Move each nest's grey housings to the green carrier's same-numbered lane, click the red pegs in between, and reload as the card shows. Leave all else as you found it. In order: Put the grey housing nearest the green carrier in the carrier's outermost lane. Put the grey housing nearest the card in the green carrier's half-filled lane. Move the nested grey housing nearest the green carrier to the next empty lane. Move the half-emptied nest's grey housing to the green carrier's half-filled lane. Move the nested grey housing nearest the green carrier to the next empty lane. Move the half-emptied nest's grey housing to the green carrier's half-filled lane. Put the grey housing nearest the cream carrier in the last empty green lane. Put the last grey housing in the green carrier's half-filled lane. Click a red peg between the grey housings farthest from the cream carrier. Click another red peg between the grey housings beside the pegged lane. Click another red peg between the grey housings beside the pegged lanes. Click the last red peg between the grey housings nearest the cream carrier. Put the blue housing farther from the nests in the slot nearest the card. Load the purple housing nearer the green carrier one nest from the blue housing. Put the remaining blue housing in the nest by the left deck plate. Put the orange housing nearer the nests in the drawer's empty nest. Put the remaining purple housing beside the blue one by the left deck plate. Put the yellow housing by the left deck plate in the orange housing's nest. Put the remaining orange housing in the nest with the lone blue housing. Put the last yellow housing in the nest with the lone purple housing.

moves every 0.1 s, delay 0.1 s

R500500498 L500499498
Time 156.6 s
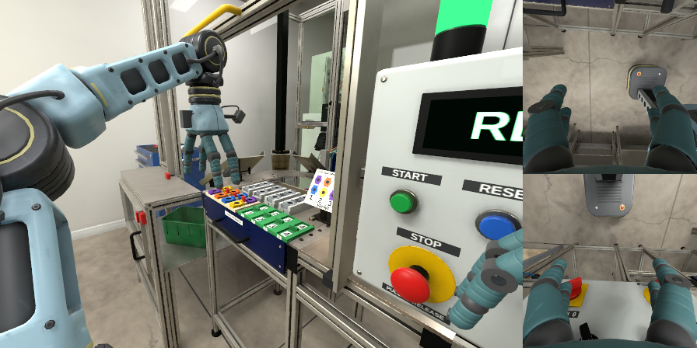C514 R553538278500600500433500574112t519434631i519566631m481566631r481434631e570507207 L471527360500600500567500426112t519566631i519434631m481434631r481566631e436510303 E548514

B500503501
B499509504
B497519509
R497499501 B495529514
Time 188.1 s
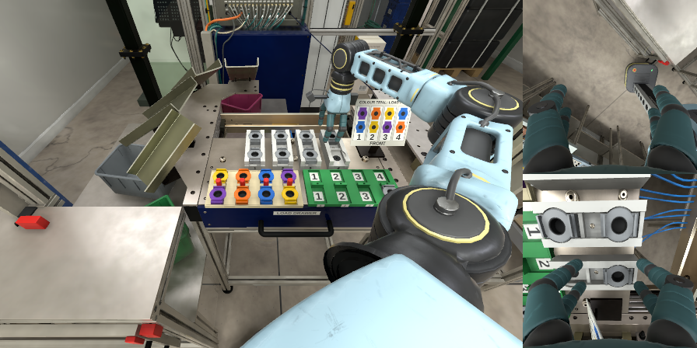C548 R553609396499600499501501600071t519456631i519544631m481544631r481456631e584554325 L365515205500600500575500567112t519566631i519434631m481434631r481566631e422497169 E458548

hold
hold
hold
hold
hold
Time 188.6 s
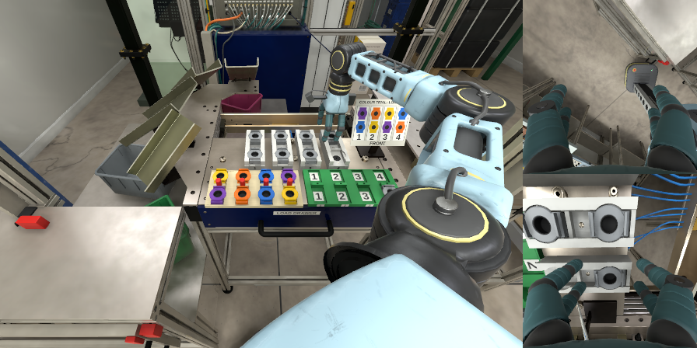C548 R553611398500600500501500600071t519456631i519543631m481544631r481456631e582554327 L365515205500600500575500567112t519566631i519434631m481434631r481566631e422497169 E458548

hold
R500508499500499500500t500512500i500488500m500489500r500511500
R500515499500498500500
R500515499t500512500i500488500m500489500r500511500
R500509499t500512500i500488500m500488500r500512500
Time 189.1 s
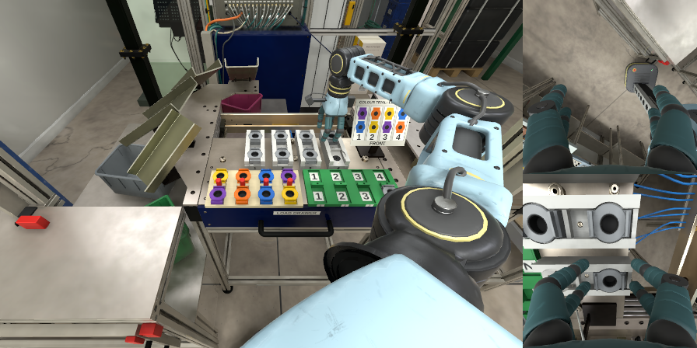C548 R553614398500600500500500600052t519466631i519534631m481535631r481465631e582555327 L365515205500600500575500567112t519566631i519434631m481434631r481566631e421497169 E458548

Rt500512500i500488500m500488500r500512500
Rt500502500i500496500m500498500r500502500
Rt500500499i500498499m500493498r500505498
Rt500500498i500497498m500490497r500507497
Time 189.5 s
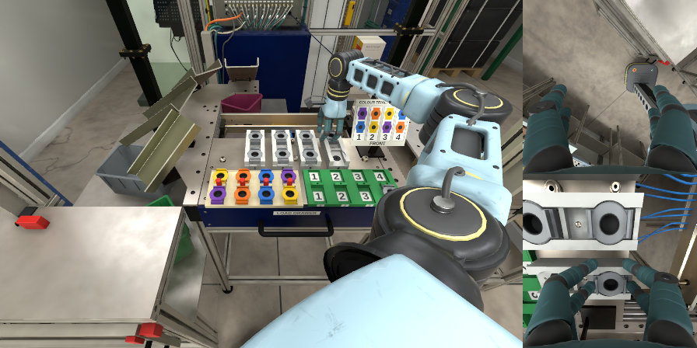C548 R553615398500600500499500600033t519476631i519525631m481532632r481471632e582555327 L365515205500600500575500567112t519566631i519434631m481434631r481566631e422497169 E458548

Rt500502499r500507498
Ri500496499m500488498r500508499
Rt500502500i500496500m500487498r500509499
R500499498t500503499i500496499m500486497r500510498
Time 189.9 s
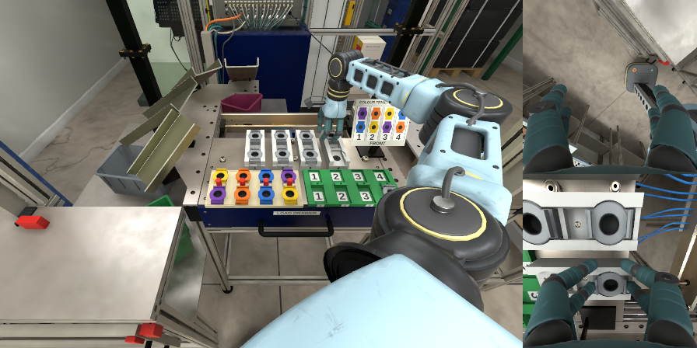C548 R553615398500600500499500600028t519477630i519521629m481532631r481472631e582555327 L365515205500600500575500567112t519566631i519434631m481434631r481566631e422497169 E458548

R500493498t500503499i500496499m500484497r500511497
R500485499t500503499i500496498m500483496r500513497
R500474499t500503500i500495499m500481496r500514497
R500467497t500506499i500492498m500479495r500518496
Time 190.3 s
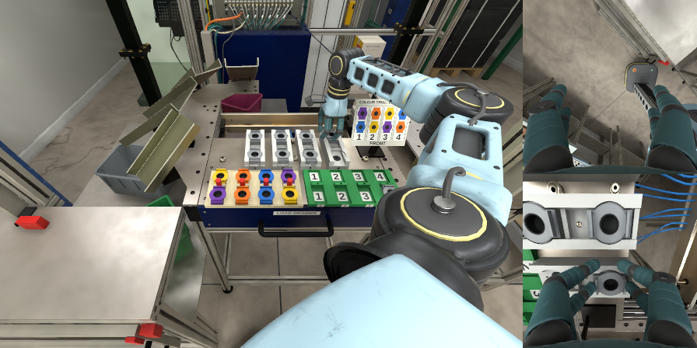C548 R553613398500600500499500600020t519480629i519517628m481530631r481473631e582555327 L365515205500600500575501567112t519566631i519434631m481434631r481566631e422497169 E458548

R499472493
R498481486t500504499r500519495
R498490475
R499495464
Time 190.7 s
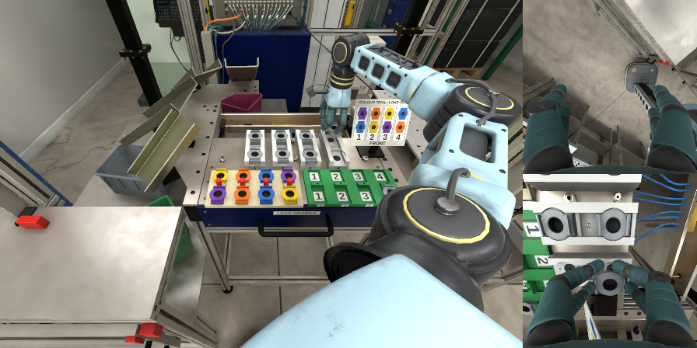C548 R553605396500600500499500600008t519486628i519510627m481528631r481472631e583554326 L365515205500600500575500567112t519566631i519434631m481434631r481566631e422497169 E458548

R502498451
R507499441e536493460
R516499435
R527500434
